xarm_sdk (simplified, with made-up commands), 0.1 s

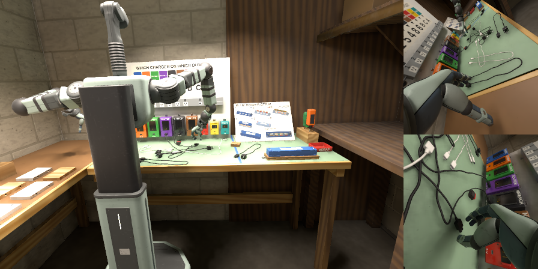R 460 -310 58, 27 -14 -95, 48 88 0, 33, tips 13 17 104, 20 62 105, 5 62 105, -8 34 56. L 333 381 174, 0 -1 -100, -43 90 -1, 81, tips 13 10 103, 18 -89 104, 3 -90 105, -11 -90 102. Base. Camera -905 -416 447, 97 6 -25, 4 -100 -5
right.set_servo_cartesian([459.7, -310.2, 58.2, 179.8, 17.9, 151.3])
right.set_gripper_position(347)
right.move_thumb(12.9, 16.6, 104.5)
right.move_index(19.7, 62.2, 105.0)
right.move_middle(4.9, 62.0, 105.3)
right.move_ring(-8.4, 33.9, 55.8)
left.set_servo_cartesian([332.9, 381.1, 173.8, -179.4, 0.0, -154.8])
left.set_gripper_position(850)
left.move_thumb(12.6, 10.3, 103.3)
left.move_index(17.7, -89.0, 104.3)
left.move_middle(3.4, -89.5, 105.3)
left.move_ring(-10.6, -90.1, 102.1)
base.move(0.0, 0.0, 0.0)

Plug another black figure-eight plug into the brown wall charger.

right.set_servo_cartesian([466.7, -305.8, 51.8, 180.0, 18.6, 150.9])
right.set_gripper_position(349)
right.move_thumb(13.0, 16.2, 104.5)
right.move_index(19.7, 62.4, 105.0)
right.move_middle(4.8, 62.2, 105.4)
right.move_ring(-8.4, 33.9, 55.9)
left.set_servo_cartesian([333.2, 380.8, 173.8, -179.4, -0.1, -154.8])
base.move(0.0, 0.1, 0.0)
